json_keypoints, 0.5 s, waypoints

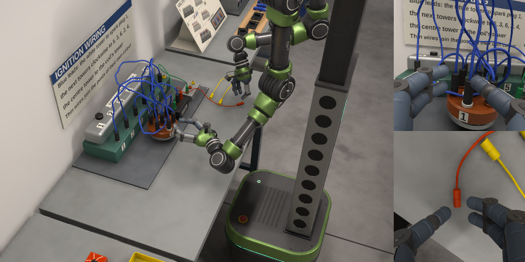R 263 -51 53, 3 -2 -100, 79 -61 4, 20, tips 0 -19 146, 12 17 146, -12 18 147. L 395 318 136, 98 -10 16, -10 -99 0, 28, tips 0 23 146, 12 -22 147, -12 -22 147. Base. Camera -205 1598 1420, 28 -68 -68, -93 -38 0
{"right": {"points": [258.8, -48.5, 172.6, 247.0, -39.0, 51.9, 278.3, -63.1, 53.5], "thumb": [0.0, -18.9, 145.7], "index": [11.5, 17.4, 146.1], "middle": [-11.5, 18.0, 146.9]}, "left": {"points": [277.0, 329.9, 117.1, 392.4, 293.8, 135.9, 397.3, 341.3, 136.0], "thumb": [0.0, 22.9, 145.7], "index": [11.5, -21.7, 146.5], "middle": [-11.5, -22.0, 146.7]}, "base": [0.0, 0.0, 0.000]}

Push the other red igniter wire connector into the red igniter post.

{"right": {"points": [262.0, -43.7, 153.7, 250.6, -34.0, 33.0, 280.1, -59.3, 34.5], "index": [11.5, 17.5, 146.1], "middle": [-11.5, 17.9, 146.9]}, "left": {"points": [276.8, 329.7, 117.2, 392.2, 293.7, 136.1, 397.1, 340.8, 136.2], "index": [11.5, -21.1, 146.4]}}
